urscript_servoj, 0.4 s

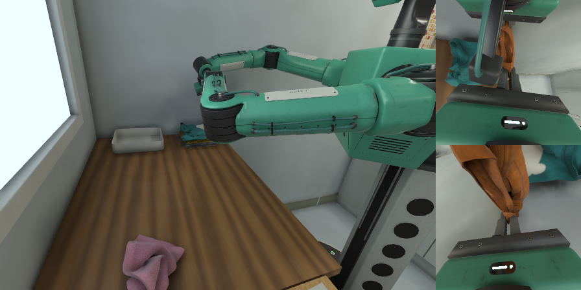R joints 99 26 -107 74 77 -103 -81, 713 -280 985, 2 -56 -83, 81 49 -32, 8. L joints 78 13 -80 85 84 -48 10, 639 -176 985, 17 -73 -66, -87 -42 25, 5. Torso joints 610. Base. Camera 347 763 1227, 25 -88 -41, -95 -30 8
servoj([1.7333, 0.4571, -1.8739, 1.2889, 1.3474, -1.8035, -1.4192]) # right
rq_move(237) # right
servoj([1.3655, 0.2184, -1.4006, 1.4770, 1.4700, -0.8319, 0.1791]) # left
rq_move(243) # left
set_torso([0.610])
set_base([0.000, 0.000, 0.0000])

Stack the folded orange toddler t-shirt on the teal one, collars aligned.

servoj([1.6877, 0.3844, -1.8698, 1.1803, 1.3211, -1.7530, -1.4597]) # right
rq_move(240) # right
servoj([1.3371, 0.2361, -1.3995, 1.4320, 1.4696, -0.8183, 0.1363]) # left
rq_move(255) # left
